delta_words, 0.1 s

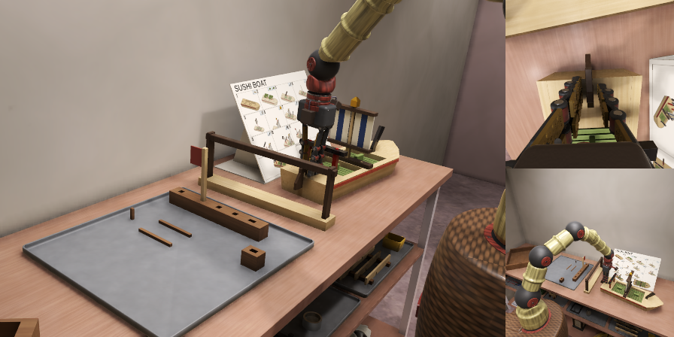R 190 475 1310, -2 100 -1, -73 -1 68, 24. Camera 562, 3 35 94, 100 -8 0

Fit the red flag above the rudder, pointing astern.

R right 1 up 10 away 1 tipaway 0
